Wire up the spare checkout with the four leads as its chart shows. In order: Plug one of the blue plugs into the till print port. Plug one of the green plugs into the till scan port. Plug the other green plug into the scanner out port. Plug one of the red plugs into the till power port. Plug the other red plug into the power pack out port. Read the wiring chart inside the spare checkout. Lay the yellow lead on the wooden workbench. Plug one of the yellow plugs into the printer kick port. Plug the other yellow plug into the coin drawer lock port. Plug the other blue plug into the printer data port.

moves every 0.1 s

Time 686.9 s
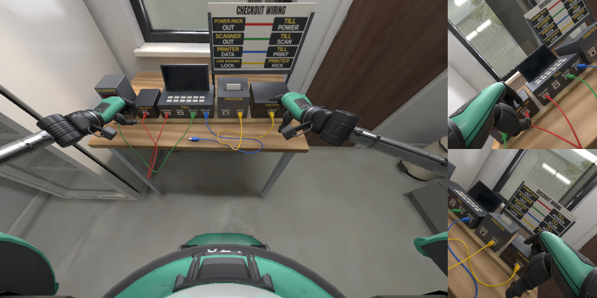C555 R546590350487587548477450583071t515488623i515604624m506544574r490540566l479539560e622552250 L417598356513587548478550416013t515473624i515433625m506457574r490459566l479461559e372548238 E500549

R486501500496500504500t500507501i500497501
R472502501492501508500t500512501i500492501
R461503502489501511500t500515501i500488501
R460503503488501511500t500512500i500490500
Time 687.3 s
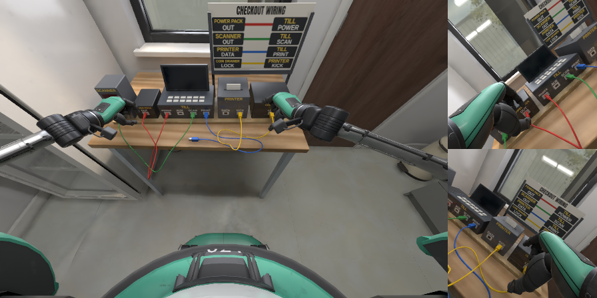C555 R536591351479589541482456588055t515500624i515595627m506544574r490540566l479539560e618557256 L417598356513587548478550416013t515473624i515433625m506457574r490459566l479461559e372548238 E500549

R459503502488501512500t500512500
R460503502489501512500t500513500i500493499e479516525
R460504501489502512500t500513500i500490500e478515524
R459504502489501512500t500511500i500489500e476514523
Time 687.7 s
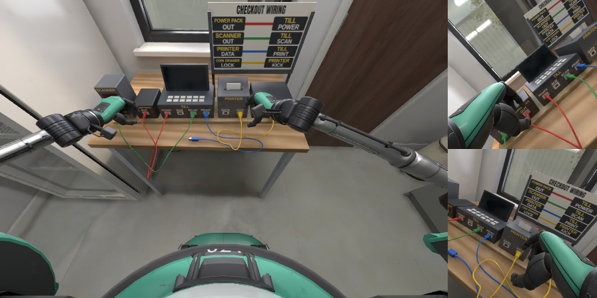C555 R520593351465590527490468594034t515515624i515584626m506544574r490540566l479539560e609563266 L417598356513587548478550416013t515473624i515433625m506457574r490459566l479461559e372547238 E500549

R459503502488501512500t500509500i500488500
R460504502489501512500t500508500i500488500
R461508502489501511500t500498500i500497500
R462513502490501510500t501504499i501494499m500500499r500500499l500501499
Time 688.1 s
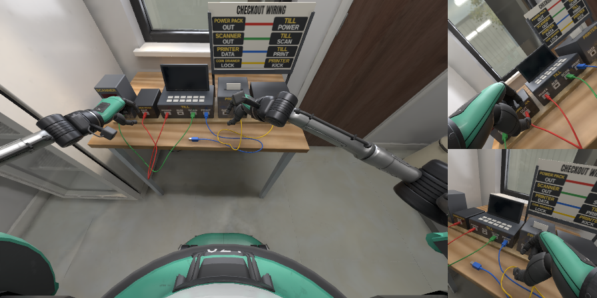C555 R503595351450586513495482598019t515524625i515571626m506544574r490540566l479539560e599570274 L417598356513587548478550416013t515473624i515433625m506457574r490459566l479461559e372548238 E500549

R465519501491501509500t501501500i500497500m499500500r500500499l500501500
R467525501492502509500t501501500i500498500
R469528501493501508500t500504499i500494499m500500499r500500499l500500499
R470528501494501507500t500499500i500499500m500500501r500500501l500499500e477514504
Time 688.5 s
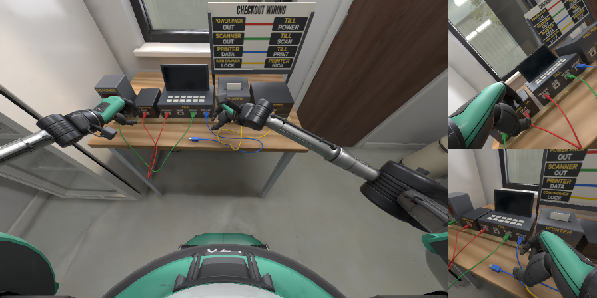C555 R489604352440580504498494600016t516525624i516568625m506544574r490540565l479540559e588577277 L417598356513587548478550416013t515473624i515433625m506457574r490459566l479461559e372548238 E500549

R473526501494501506500t500503499i500496499m501500500r500501500
R477523501495501506500t499500501i499500501m500500501r500500501l500500501
R486514500t500501500i500498500
R495506499t500505499i500494499m500500498r500500499l500501499
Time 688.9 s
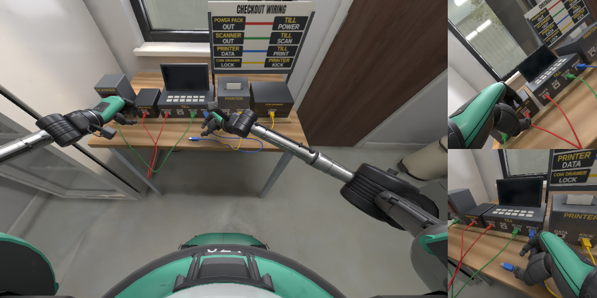C555 R479613352434576499499500600013t515527624i515566626m506543574r490540566l479539560e581581277 L417598356513587548478550416013t515473624i515433625m506457574r490459566l479461559e372547237 E500549

Rt500501500i500501500m500500501r499500500l501500500
Rm500500501r499500500
Rt500498501r500500501l500500501
hold
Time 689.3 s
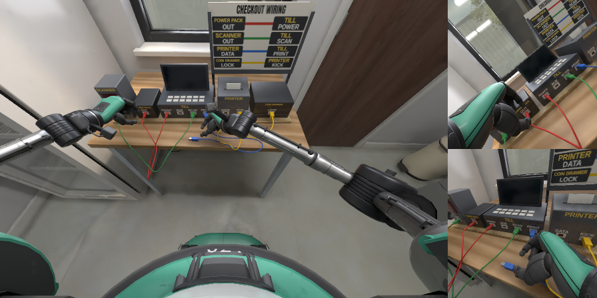C555 R479613352434576500499500600012t515528624i515567626m506544575r490540566l479539560e580581277 L417598356513587548478550416013t515473624i515433625m506457574r490459566l479461559e372547237 E500549

R500500500
R501500501
hold
hold
hold
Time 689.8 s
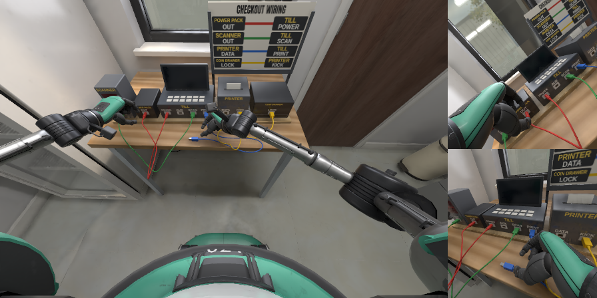C555 R479613352434576500499500600013t515527624i515567626m506544575r490540566l478539560e580581277 L417598356513587548478550416013t515473624i515433625m506457574r490459566l479461559e372547237 E500549

R493505498499501500500
R486511497
R482516495500502500500
R484516496
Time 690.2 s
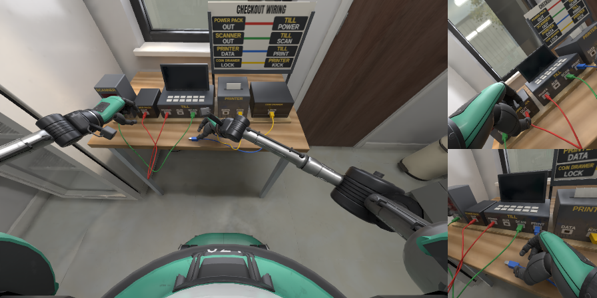C555 R474618351435576500501500600013t515527624i515567626m506544575r490540566l478539560e576583277 L417598356513587548478550416013t515473624i515433625m506457574r490459566l479461559e372547237 E500549

R488514496
R494511499500501500500
R498510499
R500509500
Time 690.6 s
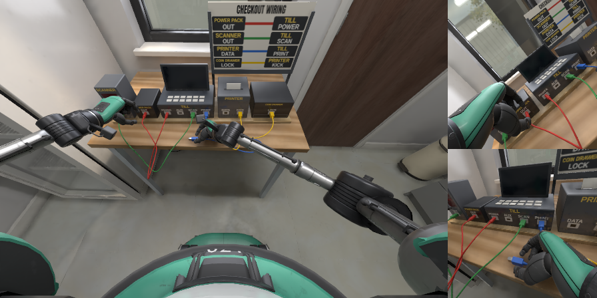C555 R472622350435576501502501600013t515527624i515567626m506544575r490540566l478539560e573586276 L417598356513587548478550416013t515473624i515433625m506457574r490459566l479461559e372547237 E500549

R500505500
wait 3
R500500500
hold
hold
R500500500
hold
hold
R500500499
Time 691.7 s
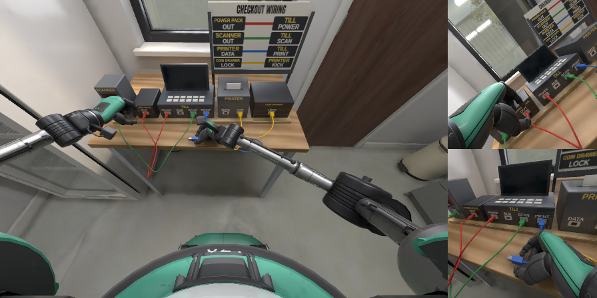C555 R472624350435576501502501600013t515527624i515567626m506544575r490540566l478539560e572586275 L417598356513587548478550416013t515473624i515433625m506457574r490459566l479461559e372547238 E500549

R500501499
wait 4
R500500500
hold
R500501500
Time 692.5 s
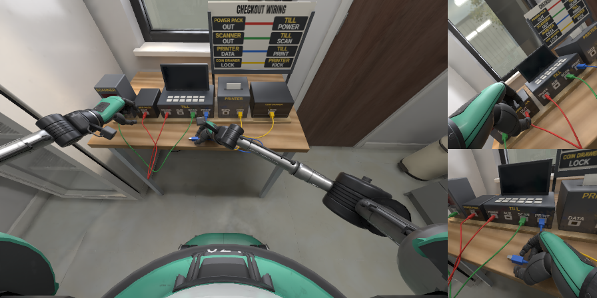C555 R472624350435576501502501600013t515527624i515567626m506544575r490540566l478539560e572586275 L417598356513587548478550416013t515473624i515433625m506457574r490459566l479461559e372547238 E500549

R500501500
R500501500
hold
hold
Rt499499500
hold
R500501500
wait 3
Rt499504500i500495500
R500501500
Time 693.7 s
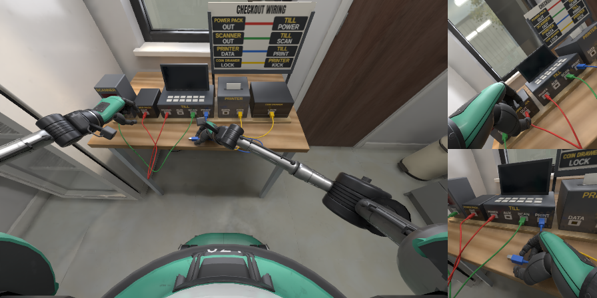C555 R472624350434576501502501600011t516528624i515565626m506544575r490540566l478539560e572586275 L417598356513587548478550416013t515473624i515433625m506457574r490459566l479461559e372547238 E500549

R500502500t499505500i500494500
Rt499505500i500494500
R500503500t499505500i500494500
Rt499505500i501493500
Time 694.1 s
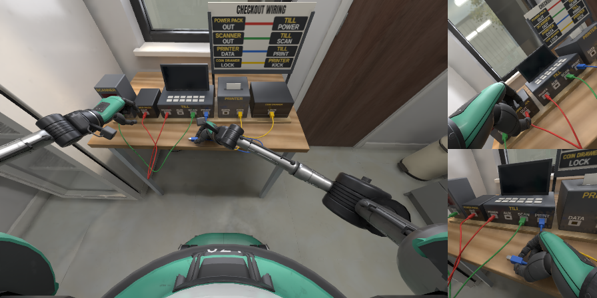C555 R472624351434575501502500600004t516532625i516559626m506544575r490540566l478539560e572586275 L417597356513587548478550416013t515473624i515433625m506457574r490459566l479461559e372547238 E500549

R500504500t499502499i501497499
Rt499506498i501493498m500500499r500500499l501500499
R500504499t499510497i501490496m500500497r500500497l501500497
Rt499513496i501488496
